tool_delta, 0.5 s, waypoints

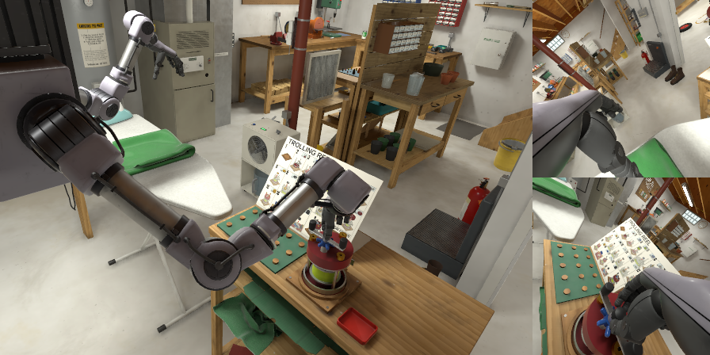R 208 594 740, 0 100 0, 12 0 99, 20, tips 15 29 124, 22 65 125, 5 64 125, -11 40 66, -27 38 59. L -368 390 1426, 0 100 0, -73 0 -68, 96, tips 15 12 123, 26 -105 124, 5 -106 125, -16 -106 122, -40 -102 103. Base. Camera 805, 4 51 86, 100 -7 0

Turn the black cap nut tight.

R499502500500500628480t501517495i499492497m500490496r500500495l500500496 L500500500t500500500 B500500500
